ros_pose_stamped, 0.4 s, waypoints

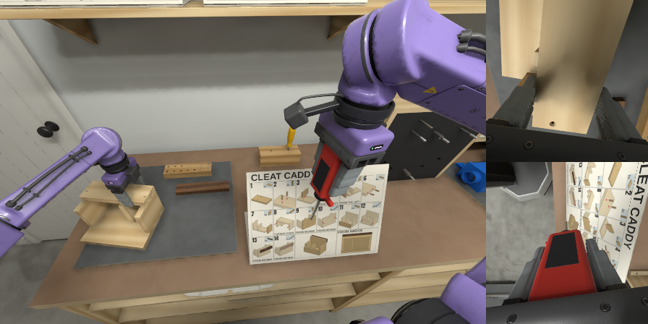R 318 -237 394, 0 -1 -100, 100 0 0, 46. L 608 218 145, 0 0 -100, 93 -37 0, 69. Base. Head -15 43. Camera 131 -22 655, 70 -20 -68, -27 -96 0
right_pose: {position: {x: 0.3181, y: -0.2369, z: 0.3943}, orientation: {x: 0.709, y: 0.705, z: -0.002, w: 0.002}}
right_gripper: {position: 0.0461}
left_pose: {position: {x: 0.6083, y: 0.2179, z: 0.1446}, orientation: {x: -0.827, y: -0.562, z: 0.000, w: 0.000}}
left_gripper: {position: 0.0695}
base: {forward: 0.0000, left: 0.0000, turn_left: 0.000}
head: {pan: -0.270, tilt: 0.750}

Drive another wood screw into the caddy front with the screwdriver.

right_pose: {position: {x: 0.3175, y: -0.2369, z: 0.3954}, orientation: {x: 0.709, y: 0.705, z: -0.002, w: 0.003}}
right_gripper: {position: 0.0364}
left_pose: {position: {x: 0.6083, y: 0.2180, z: 0.1436}, orientation: {x: -0.827, y: -0.562, z: 0.000, w: 0.000}}
left_gripper: {position: 0.0885}
